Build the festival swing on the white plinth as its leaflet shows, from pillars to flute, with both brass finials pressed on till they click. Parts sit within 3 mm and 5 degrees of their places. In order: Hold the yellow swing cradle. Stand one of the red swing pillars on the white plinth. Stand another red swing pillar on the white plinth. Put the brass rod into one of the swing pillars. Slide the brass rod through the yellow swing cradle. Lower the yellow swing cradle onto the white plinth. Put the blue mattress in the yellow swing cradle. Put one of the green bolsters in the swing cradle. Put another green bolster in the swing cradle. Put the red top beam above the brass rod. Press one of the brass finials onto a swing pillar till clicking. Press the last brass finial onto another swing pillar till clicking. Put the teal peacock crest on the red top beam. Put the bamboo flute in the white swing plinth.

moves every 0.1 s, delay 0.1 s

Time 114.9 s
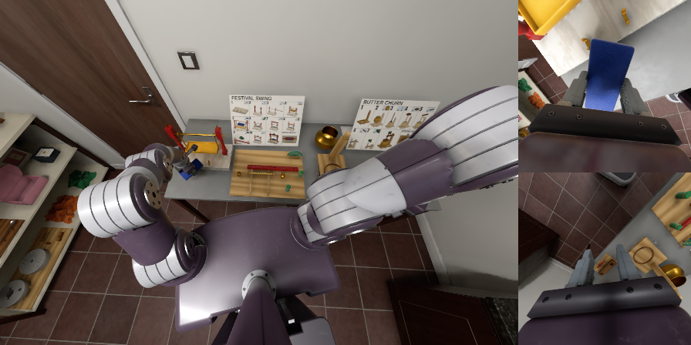C563 R604646291500600500427500568040e559538278 L409705360491597524569523431057e429598302

Re503498501 L506488509507518505500e502490498
L505487511507517504500e501490499
L505488510506517504500e502494496
L505487511506517505500e503496493
L506488509506517505500e504499490
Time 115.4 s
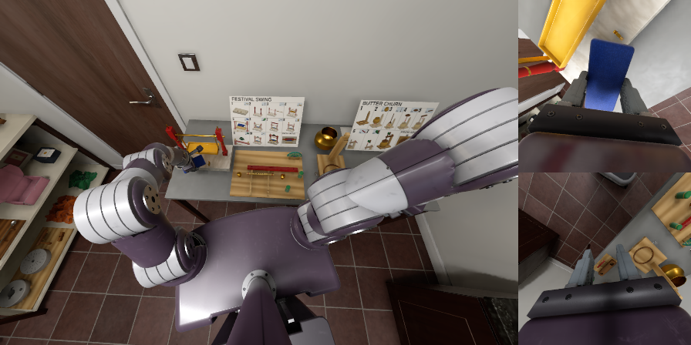C563 R604647291500600500427500568040e560538278 L412700365493592537542537417057e430595301

L506487510507517505500e504501489
Re497501499 L507487510507518505500e503503488
L506487510506518505500e502501492
L506488511506518505500e500500496
Re500499500 L506492517506516504500e499504502
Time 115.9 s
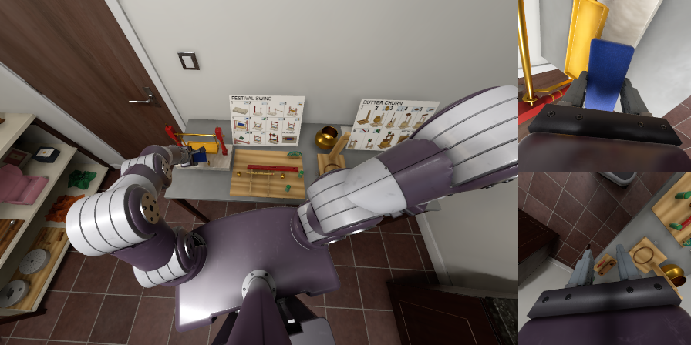C563 R604646291500600500427500568040e559538278 L416692372499586550508550414057e432594296

Re500499500 L506497524505513503500e498509510
L504503530503508502500e497510522
L502508532
L501508527
L501506518
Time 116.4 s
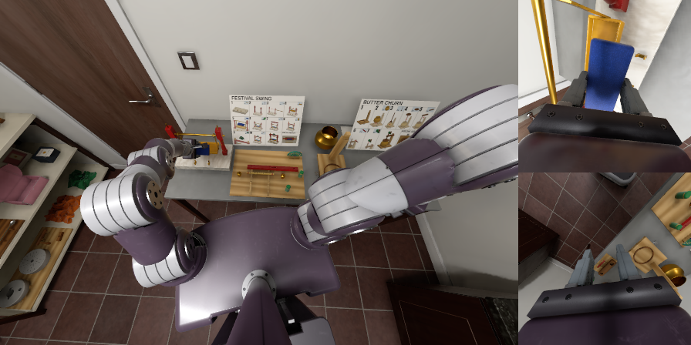C563 R604646291500600500427500568040e560537278 L418694385503584554495554416057e431597304

L501502508
hold
hold
hold
L499503505
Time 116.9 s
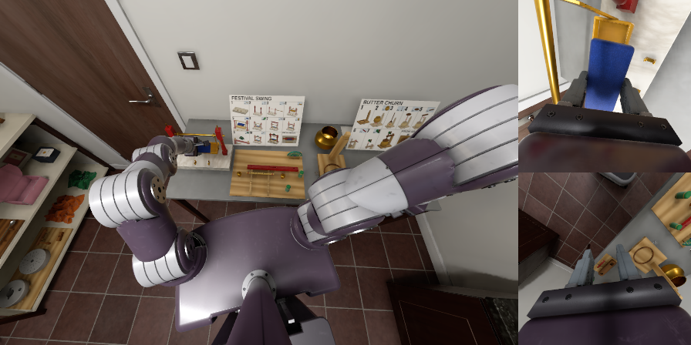C563 R604646291500600500427500568040e559537278 L418695388503584554495554416057e430600308

L498506510
L498510513501500499500
L498510514
L499510510
L500507505
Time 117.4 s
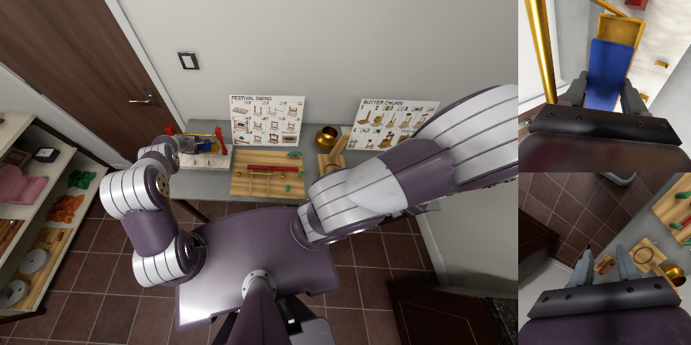C563 R604646291500600500427500568040e560537277 L418700395504584555496555416057e429606313

L500503501
hold
L500501498
hold
hold
L501502499
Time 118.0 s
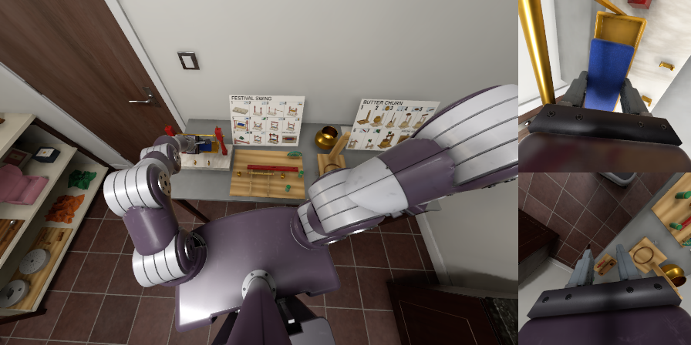C563 R604646291500600500427500568040e559538278 L418701396503583555496555417057e429607314

hold
L501503498499501499500
hold
L502503497
hold
hold
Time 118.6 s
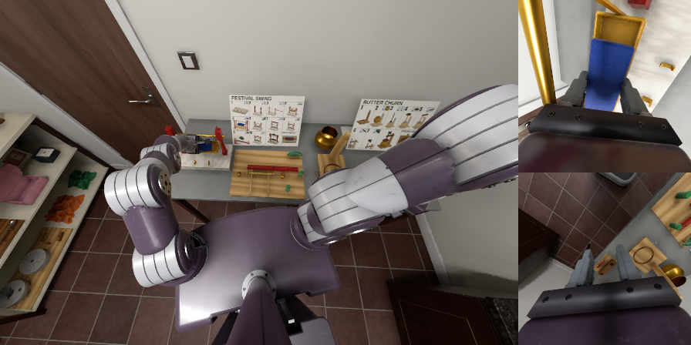C563 R604646291500600500427500568040e559538278 L418701396504584555495555417057e429607314

hold
L501503497500500499510
L501503497500500499508
hold
hold
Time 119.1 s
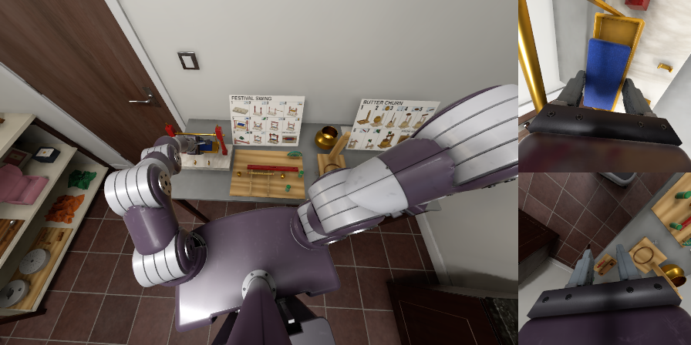C563 R604646291500600500427500568040e559537278 L418702395505584555496555417065e429608313

hold
hold
hold
L500498498
L499500497
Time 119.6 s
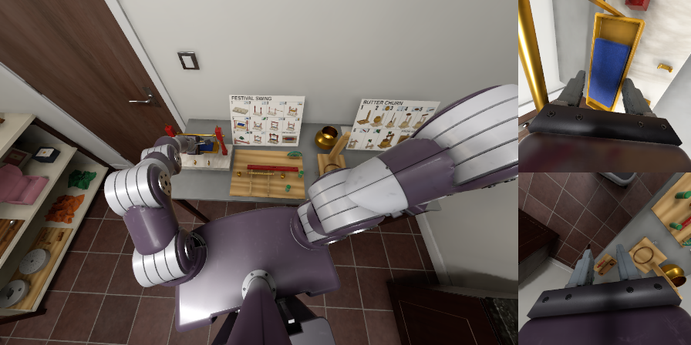C563 R604646291500600500427500568040e559537278 L418702395505584555496555417065e429608313

L499503496
L499505495500500501500
L499506495
L500505496
hold
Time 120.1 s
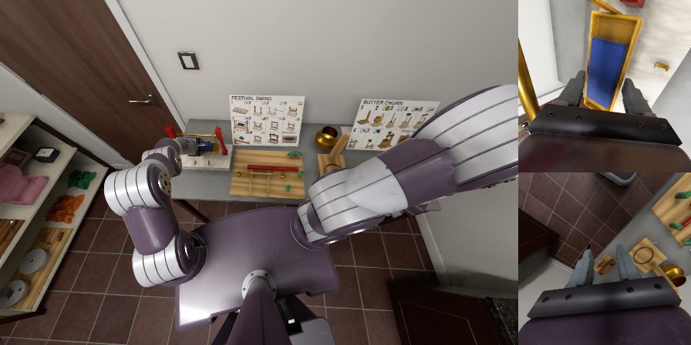C563 R604646291500600500427500568040e559537278 L418704394504584555495555417065e429610312

hold
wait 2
L499498499
L499493497501499500500
L498487493
L498482487
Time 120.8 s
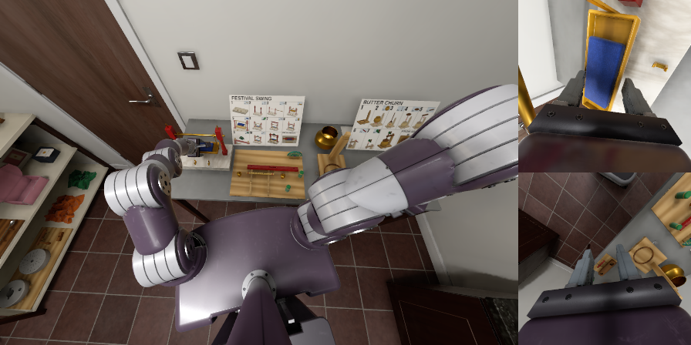C563 R604646291500600500427500568040e560537277 L418703393503583555496555417065e430608310

L498478481
L499477474
L503479469499501500500
Re500499500 L517485471497504498500e506475484
Re500500500 L532492475495507496500e508476495
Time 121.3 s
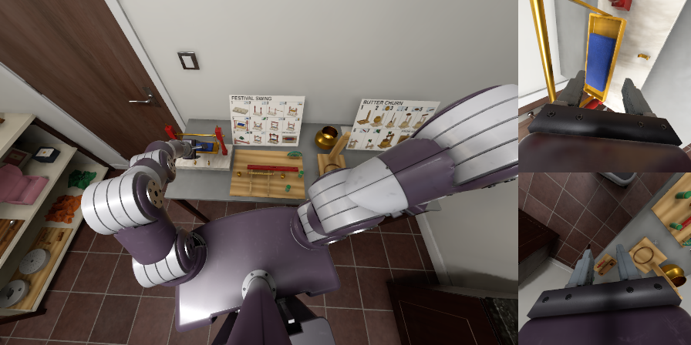C563 R604646291500600500427500568040e560538278 L418692381504583555495556417065e432596300

Re497503499 L545498480494510493500e510479504
L552501482493511492500
L556502483492512492500
L557502483492513492500
L558502482492513492500
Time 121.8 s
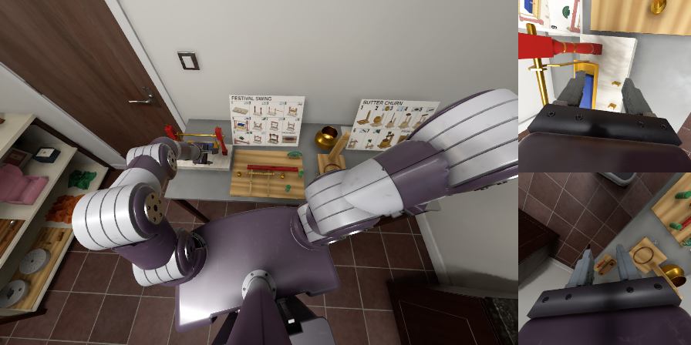C563 R604646291500600500427500568040e559539277 L443692371522587543486547413065e439589302

L557502481492513493500
L556501481493513494500
L556502481493513496500
L555502482494513499500
L555501482494513501500
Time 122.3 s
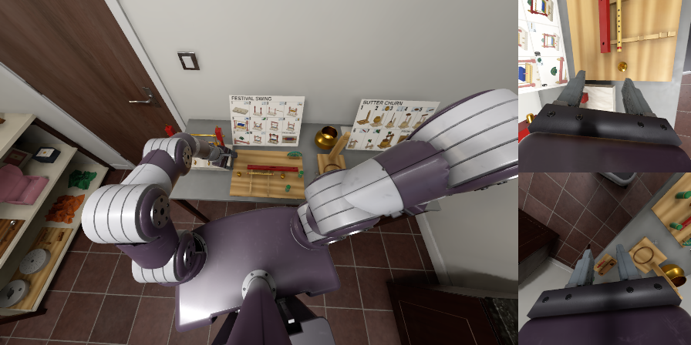C563 R604646291500600500427500568040e559539278 L472693362537589525470537412065e450587306

L554501482495513503500
L553502482496512505500
L553502482496512507500
L552502482497513509500
L552502483497513511500
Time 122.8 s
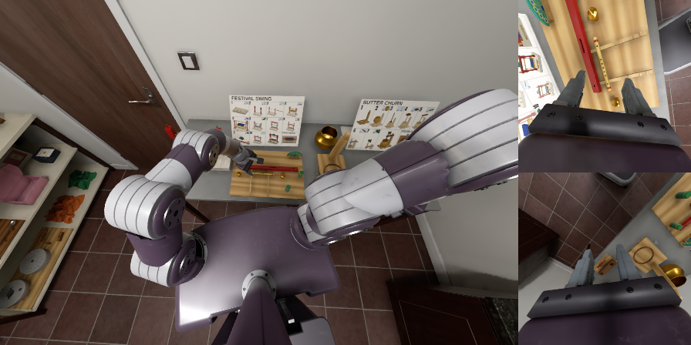C563 R604646291500600500427500568040e558539278 L500694353532594510448526419065e469585309

L551502483498512512500
L550501483498512512500
L548501483499512512500
L542501485499511511500
L536503488499509509500
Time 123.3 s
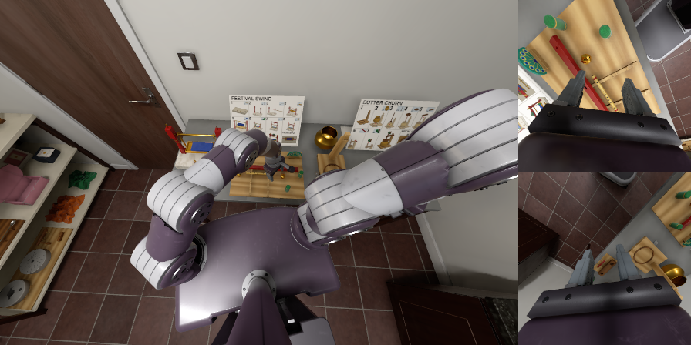C563 R604646291500600500427500568040e558538277 L525696345510599502427509433065e491589307

L528509490499507507500
L521515492500506505500
L511517495500503503500
L503515498
L500509500
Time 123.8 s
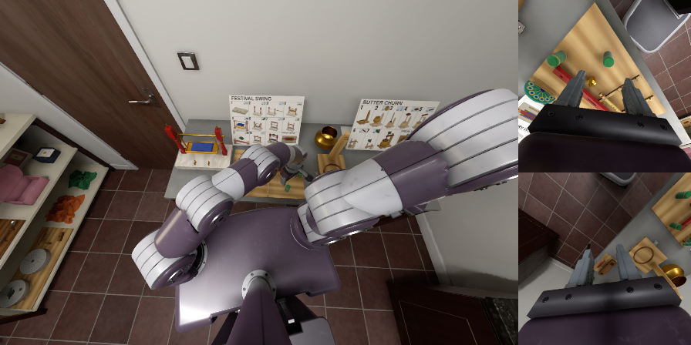C563 R603646291500600500427500568040e557538277 L537702341499600500420499440065e499600305

hold
L499499500
hold
hold
hold
L499503498500500500475
